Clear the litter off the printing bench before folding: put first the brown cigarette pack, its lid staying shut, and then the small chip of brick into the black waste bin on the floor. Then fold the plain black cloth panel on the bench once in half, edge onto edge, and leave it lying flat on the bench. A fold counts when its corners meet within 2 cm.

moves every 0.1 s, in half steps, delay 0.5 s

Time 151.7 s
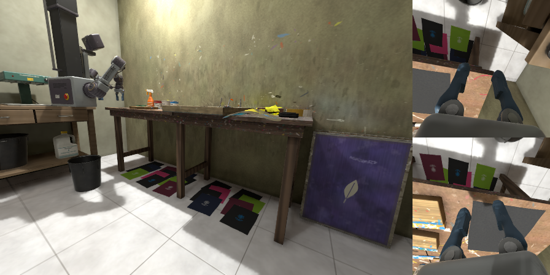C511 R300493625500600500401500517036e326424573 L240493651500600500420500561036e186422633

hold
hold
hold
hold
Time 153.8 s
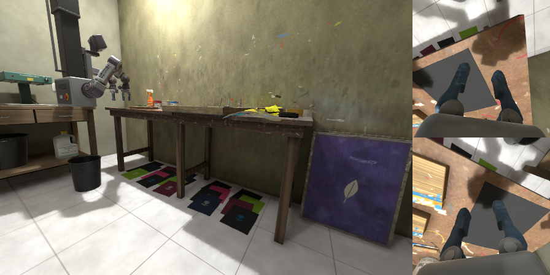C511 R308493637500600500402500481036e317424580 L262493664500600499471501596036e208422642

R506498548502452501500 L539498527501546498500
R506498548502454501500 L541498527501546498500
R506500548502454501500 L541498527501548498500
R507498546501454498500 L541498527502548501500
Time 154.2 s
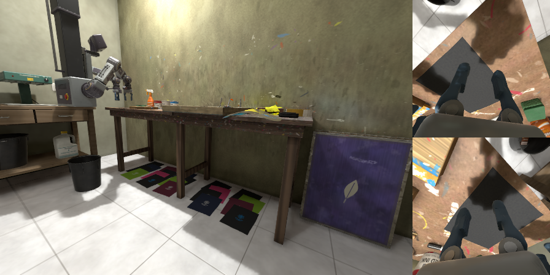C511 R309493644500600500409500459036e313424584 L268493668500600500494500600036e214423641

R506498544501456498500 L539498527502546501500
R504498536501462498500 L532500522502538501500
R503500529500472500500 L524500516501528498500
R501500518500484500500
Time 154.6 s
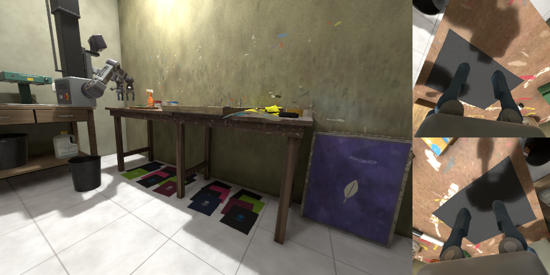C511 R310492652500600500423500436036e308426590 L275492673500600499521501598036e221425640

R501500509502492501500
L502500501500502500500
hold
hold
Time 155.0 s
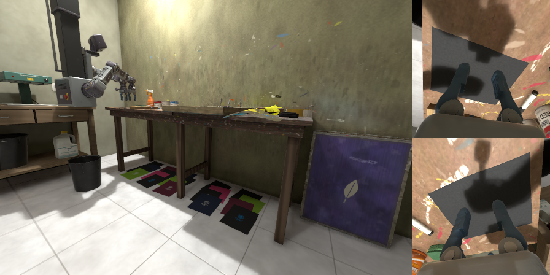C511 R311492660500600500444500417036e302430597 L282492678499600500548500588036e230430639

hold
R498510499 L501510498
R498522499 L503522497
R494546500 L507546494
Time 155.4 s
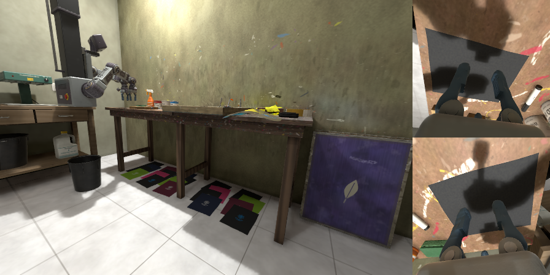C511 R311492661500600500448500414036e302431597 L283492678500600500552500586036e230430639

R492564503 L510564491
R492574503 L508574490
R493572501 L506570492
R496558500 L504558495
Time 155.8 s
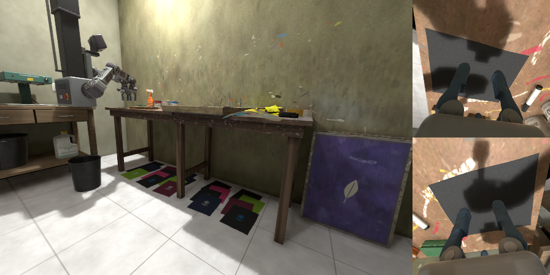C511 R311492661500600500448500414036e302431597 L283492678500600500552500586036e230430640

R498542499 L503542497
R500528500 L500530500
R500520500 L500520500
L500512500
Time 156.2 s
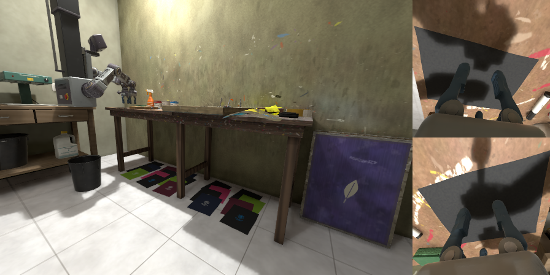C511 R310501662500600500448500414036e305433599 L284501677500600500552500586036e232433642

R500506500 L500506500
hold
hold
R500506500500500500490 L500506500500500500490
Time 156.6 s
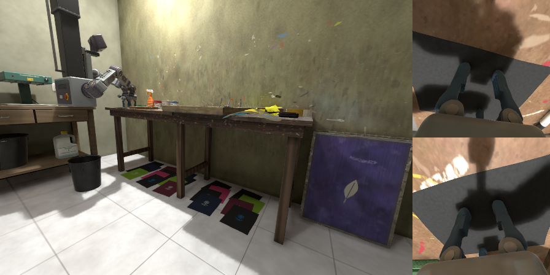C511 R310510662500600500448500414036e307436601 L285510677500600500552500586036e233435644

R500508500500500500490 L500508500500500500490
R500508500500500500490 L500508500500500500490
R500508500500500500490
R499508497500500500490 L499508497500500500490
R499508497500500500490 L497508497500500500490
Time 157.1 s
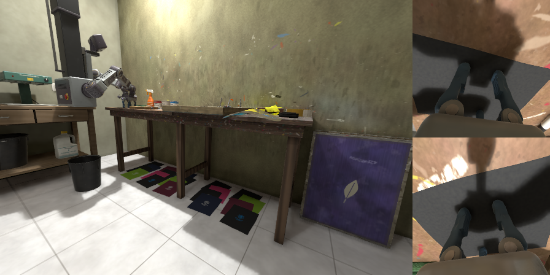C511 R310511662500600500448500414036e307436601 L285511677500600500552500586036e233436644

R499506497500500500490 L497508497500500500490
R499506497500500500493 L499506497500500500490
R499506497500500500495 L498506499500500500492
L498506499500500500494
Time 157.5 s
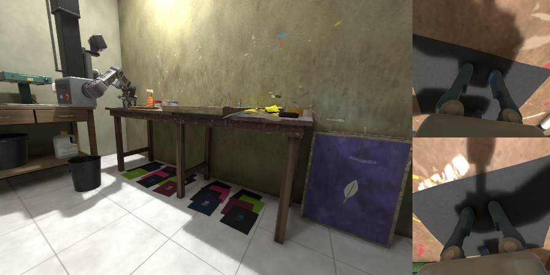C511 R310511662500600500448500414020e307436601 L285511677500600500552500586026e233436644

hold
L498504499500500500495
hold
hold
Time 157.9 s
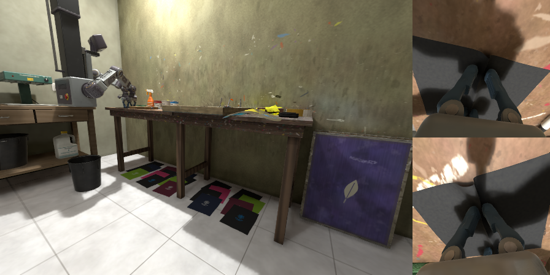C511 R310511662500600500448500414003e307436601 L285511677500600500552500586011e233436644

R500492500503500497500e503498497 L500490500503500499500
R500476500507500494500 L502474501508500497500
R503442503515500489500 L503442503516500492500
R504412506523500486500 L504414506523500486500e467454469
